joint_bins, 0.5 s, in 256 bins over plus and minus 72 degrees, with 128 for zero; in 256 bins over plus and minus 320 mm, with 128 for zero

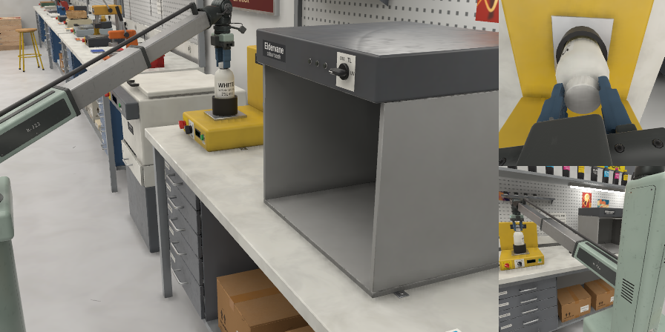R joints -24 110 294 294 0 -110 -170, 987 411 303, 0 0 -100, -23 97 0, 41. Camera 219 -1787 662, 35 88 -32, 93 -37 -1

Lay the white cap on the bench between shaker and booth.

128 128 128 128 128 128 128 84
